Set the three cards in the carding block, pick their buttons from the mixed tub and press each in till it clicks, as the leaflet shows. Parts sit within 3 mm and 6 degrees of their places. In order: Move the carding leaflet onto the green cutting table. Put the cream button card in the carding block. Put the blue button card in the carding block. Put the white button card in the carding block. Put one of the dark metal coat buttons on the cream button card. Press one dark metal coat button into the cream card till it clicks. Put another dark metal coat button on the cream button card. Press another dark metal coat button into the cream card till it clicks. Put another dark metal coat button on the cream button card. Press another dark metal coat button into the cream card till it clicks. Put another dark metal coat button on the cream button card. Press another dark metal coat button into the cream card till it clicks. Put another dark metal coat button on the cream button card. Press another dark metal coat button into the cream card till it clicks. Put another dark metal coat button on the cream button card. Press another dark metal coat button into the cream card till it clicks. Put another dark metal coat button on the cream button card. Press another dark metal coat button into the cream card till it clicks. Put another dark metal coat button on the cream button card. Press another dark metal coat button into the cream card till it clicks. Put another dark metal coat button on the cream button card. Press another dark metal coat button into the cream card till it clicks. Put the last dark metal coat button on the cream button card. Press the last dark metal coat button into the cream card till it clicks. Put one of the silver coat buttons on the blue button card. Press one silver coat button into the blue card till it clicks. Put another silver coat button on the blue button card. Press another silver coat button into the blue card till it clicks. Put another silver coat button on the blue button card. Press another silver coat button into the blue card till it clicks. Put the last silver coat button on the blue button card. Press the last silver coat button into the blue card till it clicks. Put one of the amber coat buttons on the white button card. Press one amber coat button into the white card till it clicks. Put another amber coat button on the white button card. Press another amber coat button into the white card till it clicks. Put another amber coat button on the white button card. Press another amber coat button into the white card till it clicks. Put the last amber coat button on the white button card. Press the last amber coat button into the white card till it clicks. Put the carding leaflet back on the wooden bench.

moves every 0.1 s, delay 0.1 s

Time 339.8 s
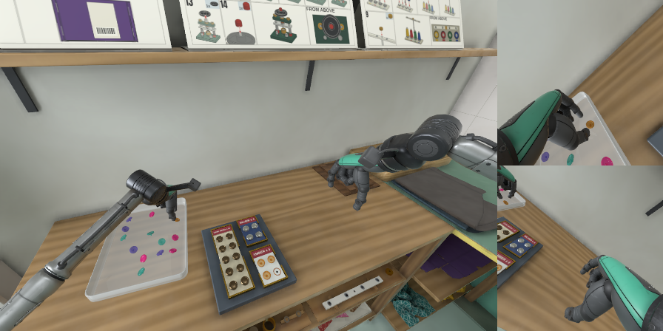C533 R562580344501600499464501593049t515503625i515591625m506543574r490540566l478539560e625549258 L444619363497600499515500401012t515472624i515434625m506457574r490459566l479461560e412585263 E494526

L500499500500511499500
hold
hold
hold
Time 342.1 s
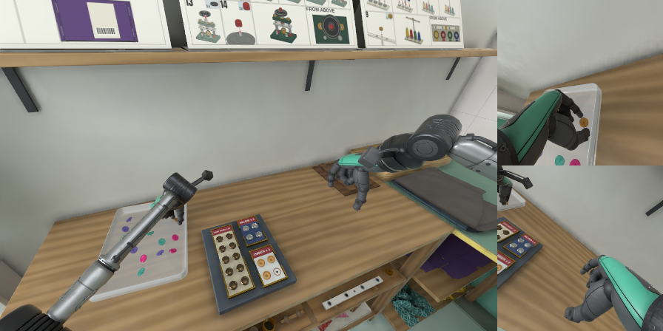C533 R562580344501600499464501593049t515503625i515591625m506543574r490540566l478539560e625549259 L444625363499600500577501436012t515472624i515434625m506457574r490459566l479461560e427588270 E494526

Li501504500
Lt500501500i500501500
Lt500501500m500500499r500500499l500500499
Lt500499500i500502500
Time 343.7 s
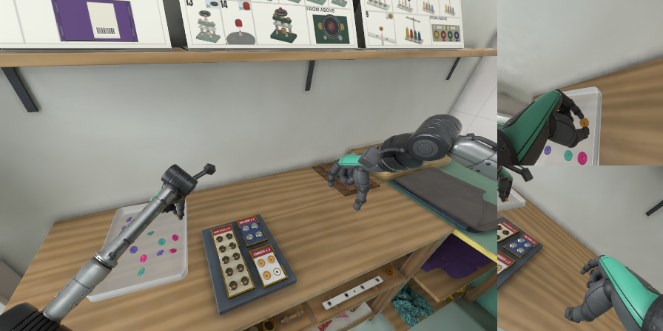C533 R562580344501600499464501593049t515503625i515591625m506543574r490540566l478539560e625549258 L449617360499600500572501431007t515469624i516437625m507457572r490460564l479461558e426587269 E494526

L554493469500525500500e499508491
L556494468499526500500
L556494468499526500500
L556496468499525500500
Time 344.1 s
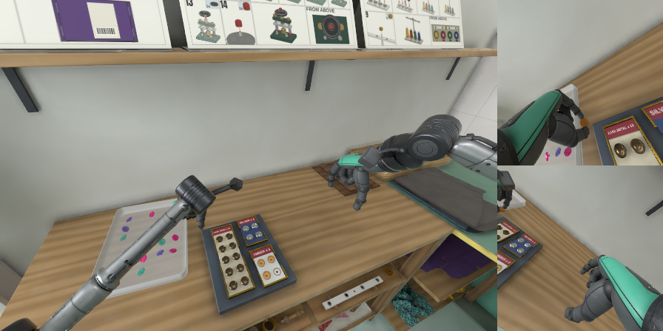C533 R562580344501600499464501593049t515503625i515591625m506543574r490540566l478539560e625549259 L470614348499600500545501411007t515469624i516437625m507457572r490460564l479461558e425591266 E494526

L556499467500524499500
L557501467500523499500
L557502468499523500500e514504501
L556502469499522500500e516502503
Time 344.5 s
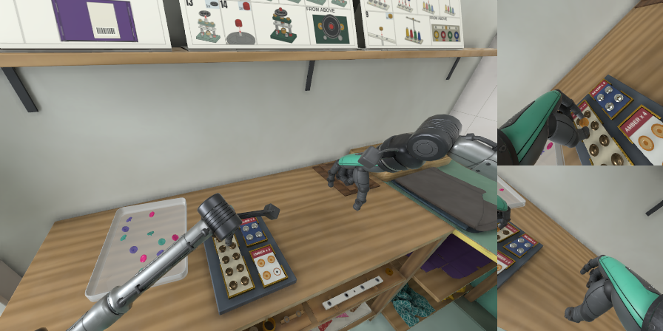C533 R562580344501600499464501593049t515503625i515591625m506543574r490540566l478539560e625549259 L493613335499600501513501401007t515469624i516437625m507457572r490460564l479461558e430594264 E494526

L555503469500521499500e517502503
L550505471500519499500
L541507476500516500500
L526510485499509499500
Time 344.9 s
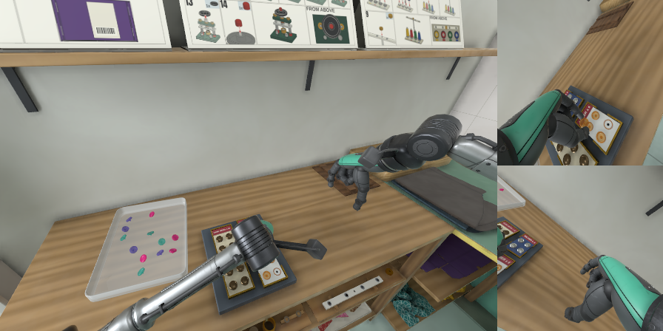C533 R562580344501600499464501593049t515503625i515591625m506543574r490540566l478539560e625549259 L515614322499600501483501401007t515469624i516437625m507457572r490460564l479461558e437595265 E494526

L513511492499504499500
L504509497
L501506499
hold
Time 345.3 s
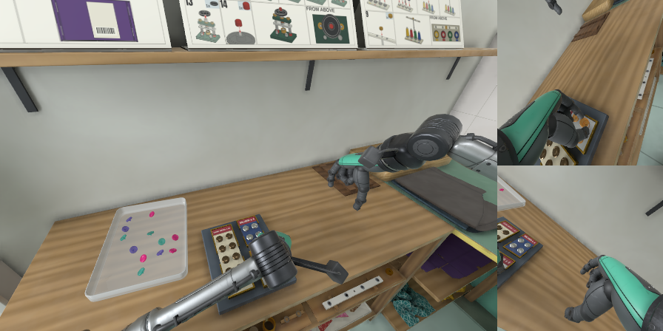C533 R562580344501600499464501593049t515503625i515591625m506543574r490540566l478539560e625549259 L523618318499600500474500403007t515469624i516437625m507457572r490460564l479461558e440596264 E494526

hold
hold
Lt500499500i500501500
Lt500499500i500500501
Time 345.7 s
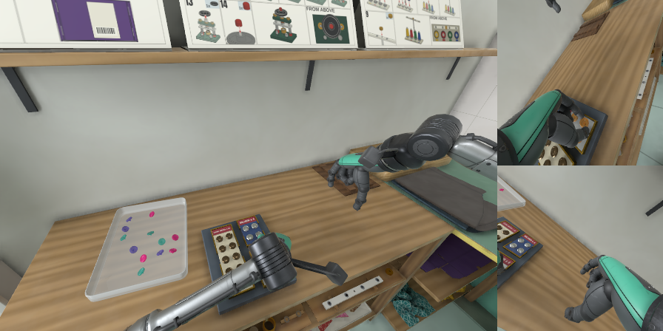C533 R562580344501600499464501593049t515503625i515591625m506543574r490540566l478539560e625549259 L523619318499600500474500403007t515469624i516438625m507457572r490460564l479461558e440596264 E494526

Lt500501500i500499500
Lt500502500i500498500
Lt500503500i500497500
Lt500504500i500497500
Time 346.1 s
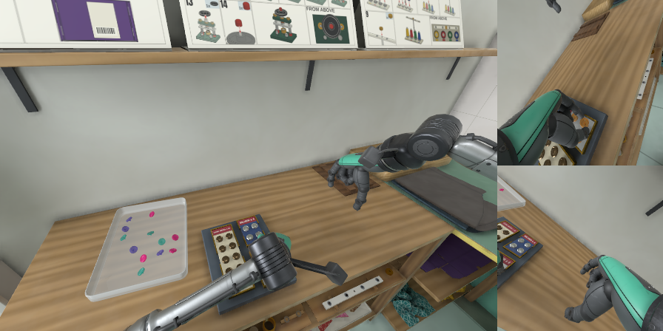C533 R562580344501600499464501593049t515503625i515591625m506543574r490540566l478539560e625549259 L523619318499600500474500403009t515470625i516437625m507457572r490460564l479461558e440596264 E494526

Lt500504500i500497500
Lt500505500
hold
Lt501505501
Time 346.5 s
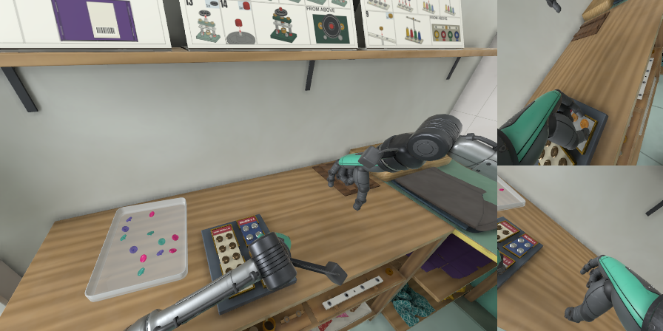C533 R562580344501600499464501593049t515503625i515591625m506543574r490540566l478539560e625549258 L523619318499600500474500403012t515472624i516433625m507457572r490460564l479461558e440596264 E494526

Lt501505501
hold
Lt501506501i500501500
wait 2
L500494497499500501500t501509501i500497500m500500501r500500501l500500501
L499490493497501501500t501510501i499497500
L498490488493501502500t500506500m500500502r500500502
L496495485490500503500t499498500r500500501
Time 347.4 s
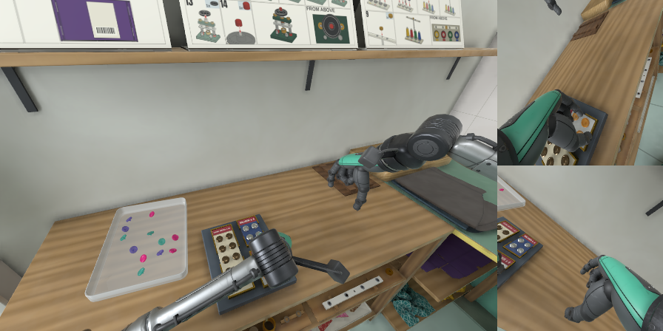C533 R562580344501600499464501593049t515503625i515591625m506543574r490540566l478539560e625549259 L522617316498600498474497404022t516481625i515431625m507457573r490460565l478461559e440596264 E494526

L497501490493500502500t500496500i500499500
L498506496497500501500t500496500
L500508500
L500507500
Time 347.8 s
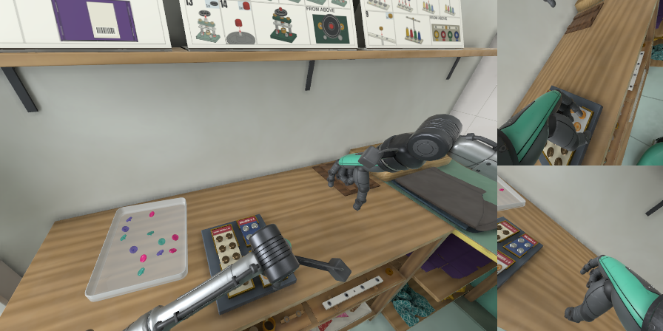C533 R562580344501600499464501593049t515503625i515591625m506543574r490540566l478539560e625549259 L521617312496599490474489404019t515477625i515431625m507457574r490460566l478461559e441596264 E494526

L500507499
hold
L499506499i500497501
Ll501500501
L499505499t500502500i500494501
L499502499t499508500i499486501
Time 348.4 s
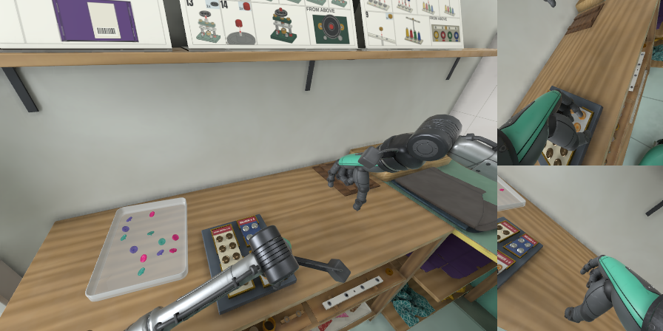C533 R562580344501600499464501593049t515503625i515591625m506543574r490540566l478539560e625549259 L521617313497599491474490404017t515477625i515432625m507457574r490460566l479461559e441596264 E494526

L498498499t500513500i500478500
L491491501t500512499i500476499
L481484502500499500500i500481498e485495504
L465481503502498500500t500503500i500499500e466488506
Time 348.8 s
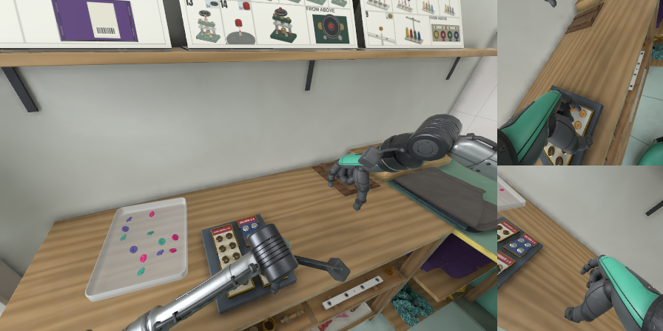C533 R562580344501600499464501593049t515503625i515591625m506543574r490540566l478539560e625549259 L520616312496599489474489404038t515488625i515413625m507457574r490460566l479461560e440596264 E494526

L451481503503497499500i500507501e454488500
L440484504503496499500i500509501e449491489
L436486504502496499500e449492481
L435486504502496500500
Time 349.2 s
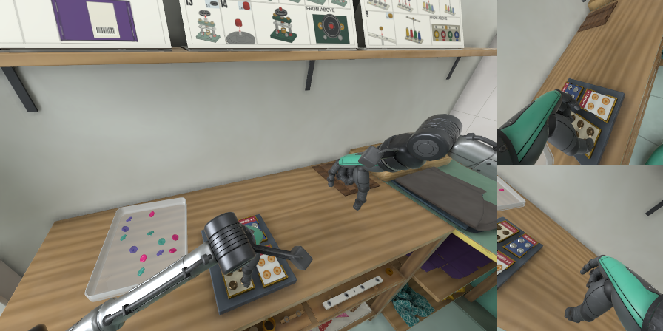C533 R562580344501600499464501593049t515503625i515591625m506543574r490540566l478539560e625549258 L502609314498600493478493403041t515491625i515414625m507457574r490460566l479461560e424592264 E494526

L434486504503496500500
L434486504503496500500
L434486504503496500500
L435486501502496500500
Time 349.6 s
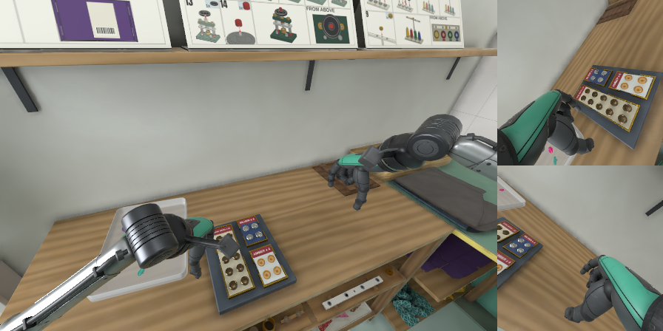C533 R562580344501600499464501593049t515503625i515591625m506543574r490540566l478539560e625549258 L475603316499600497483497401040t515491625i515416625m507457574r490460566l479461560e403587252 E494526

L436487498502496500500e460474458
L436488492502496500500e461467452
L439489487501496500500e463456450
L451491487
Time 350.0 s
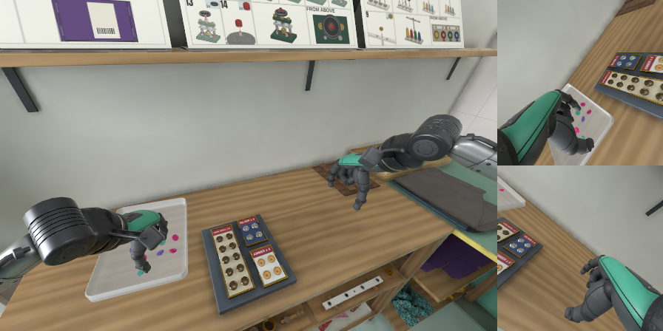C533 R562580344501600499464501593049t515503625i515591625m506543574r490540566l478539560e625549258 L449598315500600500489500401040t515491625i515416625m507457574r490460566l479461560e387576235 E494526

L464493489500498500500
L471495491500498501500e486462472
L473495491500498501500e496486474
L465493489500498500500e510524468
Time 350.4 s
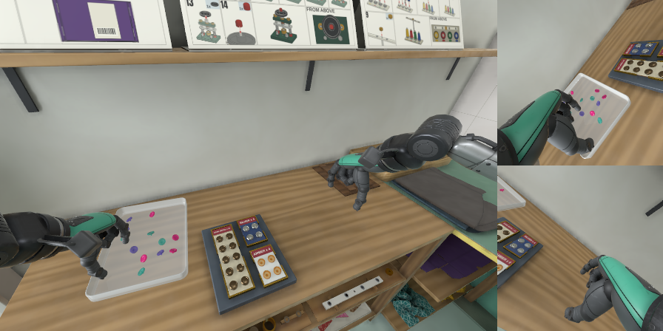C533 R562580344501600499464501593049t515503625i515591625m506543574r490540566l478539560e625549259 L431595311500600500493500400040t515491625i515416625m507457574r490460566l479461560e377558220 E494526

L450492483499497500500
L441491480499496500500
L443492480499495501500
L455494485
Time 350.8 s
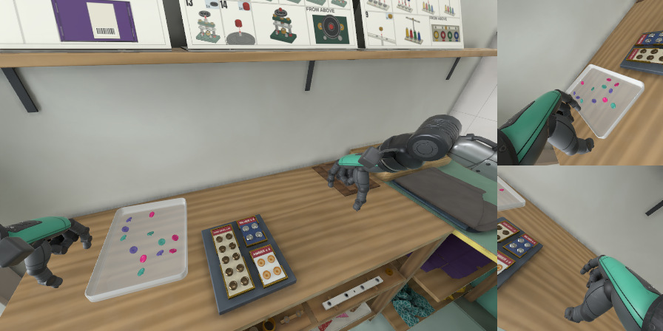C533 R562580344501600499464501593049t515503625i515591625m506543574r490540566l478539560e625549259 L413592305500600500496500400040t515491625i515416625m507457574r490460566l479461560e383570205 E494526

L469496490499498501500
L483497495
L493498498500499500500
hold
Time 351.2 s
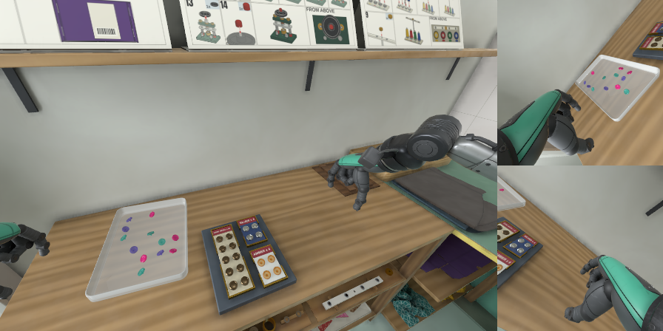C533 R562580344501600499464501593049t515503625i515591625m506543574r490540566l478539560e625549259 L400590300500600500500500400040t515491625i515416625m507457574r490460566l479461560e387575199 E494526

L500500500
hold
Rt500499500i500501501m500500502
Rt500496500i502505501m499501514r500500504l501500501
Rt500491500i504509500m498516536r499503528l501498516
